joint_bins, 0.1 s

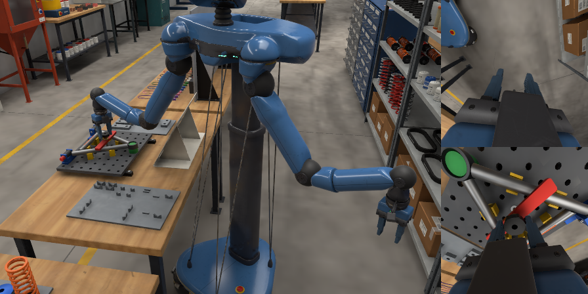R joints 73 27 85 0 -111 -161, 223 -700 132, 0 0 -100, 100 -4 0, 47. L joints 95 32 83 0 -114 85, 37 745 172, 0 1 -100, 0 100 1, 47. Torso joints 718. Base. Camera 1098 996 1028, -63 -61 -48, -68 73 -2

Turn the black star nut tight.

128 128 128 128 128 149 91 128 128 128 128 128 128 128 128 128 128 128
